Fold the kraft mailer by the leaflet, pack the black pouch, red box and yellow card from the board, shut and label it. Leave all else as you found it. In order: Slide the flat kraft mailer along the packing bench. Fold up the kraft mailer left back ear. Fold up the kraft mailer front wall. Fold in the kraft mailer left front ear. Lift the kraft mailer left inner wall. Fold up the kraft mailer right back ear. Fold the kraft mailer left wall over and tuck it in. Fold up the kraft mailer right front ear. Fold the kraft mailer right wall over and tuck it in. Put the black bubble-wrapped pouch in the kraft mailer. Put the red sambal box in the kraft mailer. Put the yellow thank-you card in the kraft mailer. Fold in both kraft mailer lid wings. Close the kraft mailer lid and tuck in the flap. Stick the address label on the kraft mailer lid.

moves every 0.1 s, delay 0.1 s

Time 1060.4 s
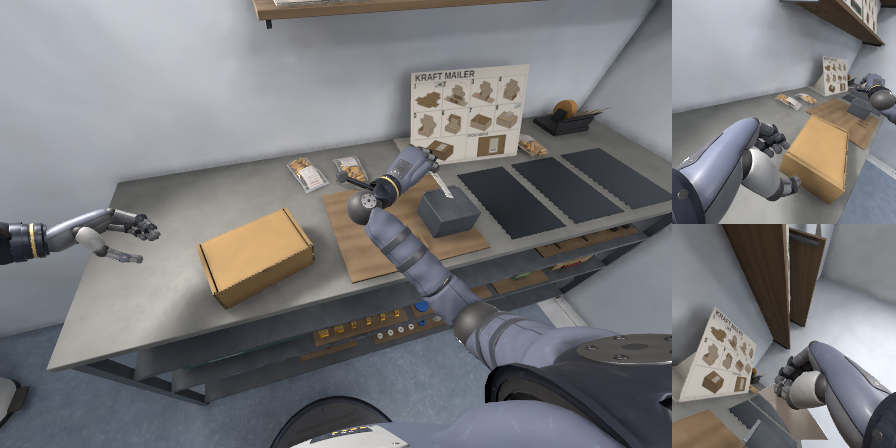C550 R550601384561552559536415537000t515541624i521553625m504551626r488548621l472550609e565623291 L403608328574566492483507402041t515483625i521428626m504427625r488426622l473427609e362548237 E484550

R480499490499481501500 L509500503504501505500t500495500i500506500m500505500r500505500l500505500
R480499490499481501500 L508501503504501505500t500495500i500506500m500505500r500505500l500505500
R480499489499481501500 L509501503503502504500t500495500i500506500m500505500r500506500l500505500
R480499490499481501500e522497492 L509501503503501504500t500495500i500506500m500505500r500506500l500505500
R480499490499481500500e523495494 L509501503504501504500t500495500i500506500m500505500r500506500l500505500
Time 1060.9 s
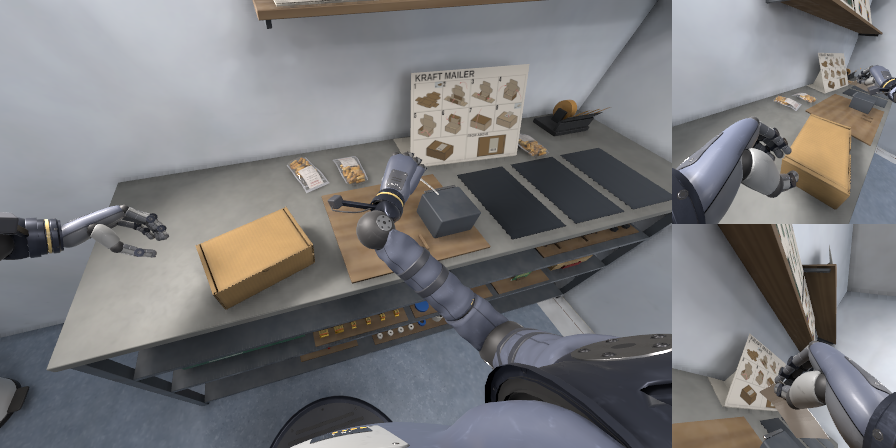C550 R538601379536554576521416549000t515541624i521553625m504551625r487549621l472550609e575624284 L408609330568573494480511403025t515476625i521437626m504435625r488435622l473435609e363547238 E484550

R480499490499481500500e522494494 L509500503504501504500t500494500i500506500m500505500r500506500l500505500
R480499490499481501500r501498500e522492495 L509500504504501505500t499494500i500506500m500505500r500506500l500505500
R480499491499481501500 L509500504504501505500t499494500i500507500m500505500r500506500l500505500
R481499491499481501500 L509501503503502504500t500494500i500506500m500505500r500506500l500505500
R481500491499481501500 L508501503503502504500t500494500m500506500r500506500l500505500
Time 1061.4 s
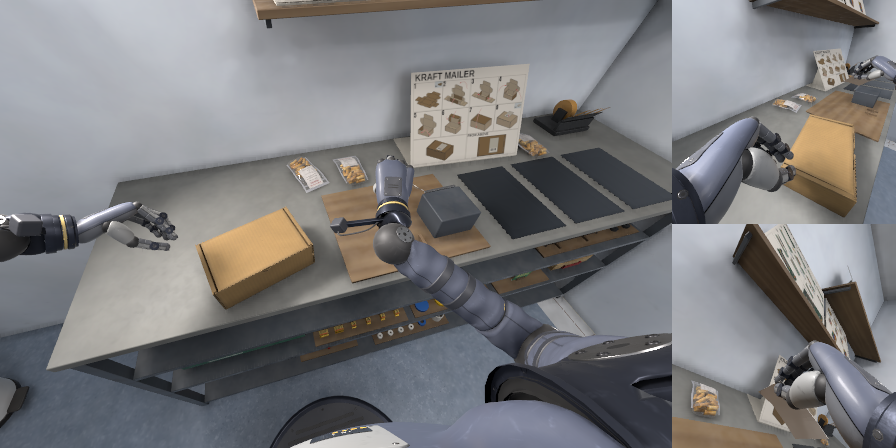C550 R525600374506555583502417555000t515541624i521553625m504551625r487548622l472550609e587620281 L412609332562579499477517404008t515467625i521447626m504443626r488444622l472443609e363546239 E484550

R481500491498481502500 L508501503504501505500t500494500m500506500
R482499491498481502500 L509501503504501505500t500494500
R483499491499481502500e523482503 L509500503503501504500m500501500
R483500491499481502500 L509500503503501504500t501490496i499504498m500503498
R483500492499481503500 L509501503504501504500t501489496
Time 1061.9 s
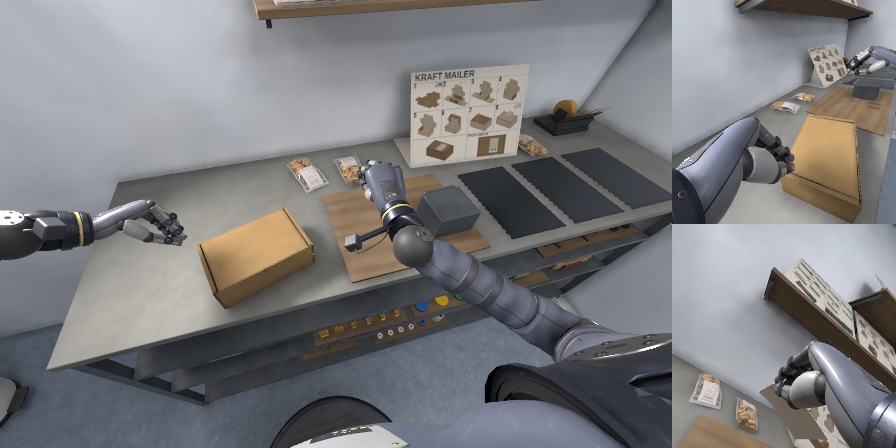C550 R513600368472557577483418555000t515541624i521553625m504551625r488548622l472550609e601611281 L417610334554584503472521406000t515460625i521450625m504449625r488449622l473447609e364544241 E484550

R484500492499481503500 L509501503504501504500t501496498i500501499m500501499
R485500492499481503500 L509501503504501505500t501495499i500501500
R484500492499481503500 L508501503504501505500t501496499
R485501492499481503500 L509501503503502504500
R485501492498481503500 L509500503503502504500i500501499m500501500
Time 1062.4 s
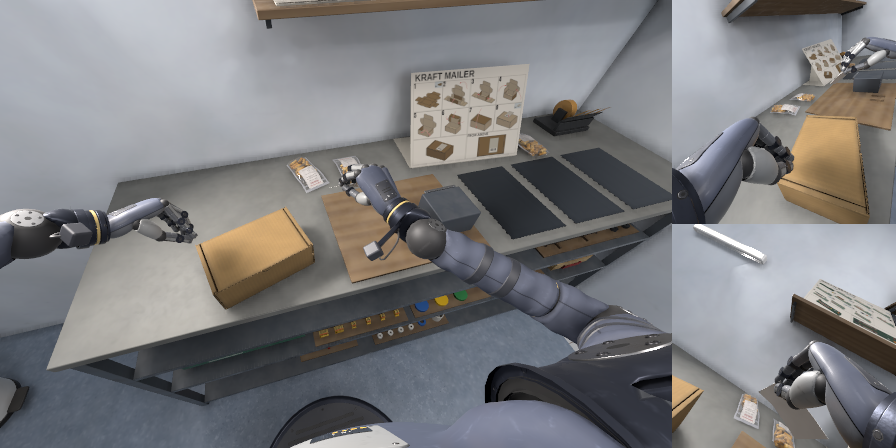C550 R503600363446556563470418548000t515541624i521553625m504551625r488548622l472550609e606606283 L421611336548588507468525408000t514460624i521450626m504450624r488449622l473447609e364543243 E484550

R485501492498481503500t500511496m500498500r500498499 L509500503504501504500
R484501492498481504500 L509501503504501505500
R484500492499481504500 L509501503503501505500
R484500493499481503500 L508500504503501504500
R484501493498481503500 L509501503504501504500t501496498i501500500
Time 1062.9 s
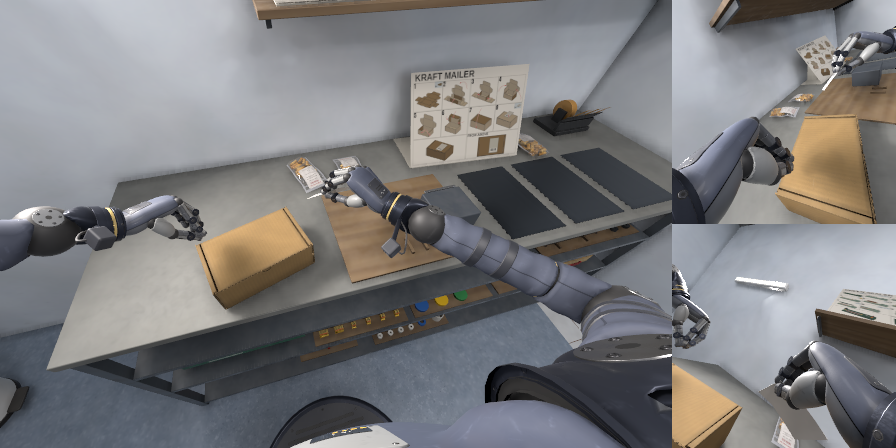C550 R494601358425554538459417537000t515541624i521553625m504551626r487548622l472550609e607600289 L426611338540591512464528411000t514460625i521451625m504451625r488449622l473447609e366540247 E484550

R484501492498481503500 L508501503504501504500
R484501492499481503500 L508501503503501505500
R484501493499482504500e484501517 L509501503503502505500i500499500
R483501493498482504500e481503517 L509501503504502504500
R483502492498481503500e479502519 L509501503504501504500
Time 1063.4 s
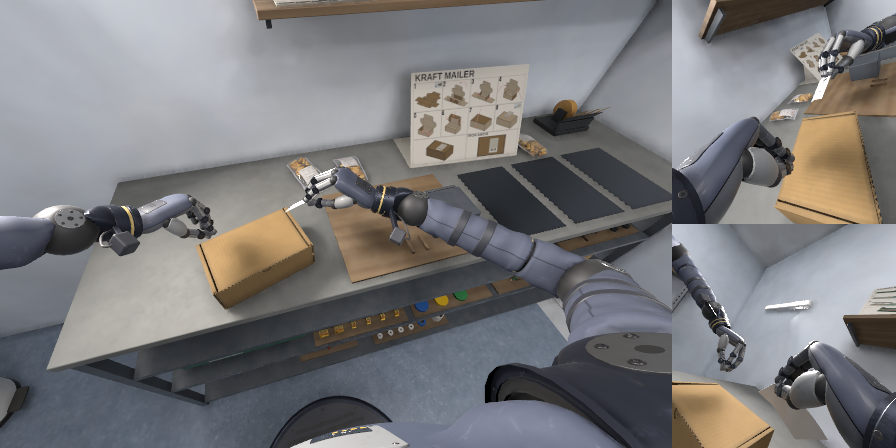C550 R484601353413549507454415524000t515541624i521553625m504551626r487548622l472550609e602597299 L430612340533593517459530414000t514461624i521452625m504451625r488449622l473447609e368536252 E484550

R482501492499481503500 L509501503504501505500
R483501493499483503500 L508501503503501504500
R490500496499489501500 L505501502
L502500500501500501500
hold
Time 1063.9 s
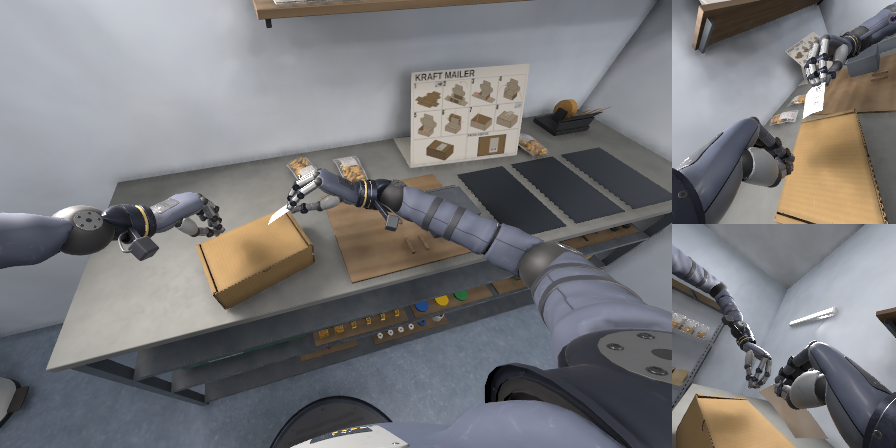C550 R477602348413545481452413513000t515541624i521553625m504551626r487548622l472550609e591598308 L434613341527594522456532416000t514461624i521452625m504451625r488449622l473447609e371532256 E484550

hold
Lt501496499
Rt499511496
L499501500
hold
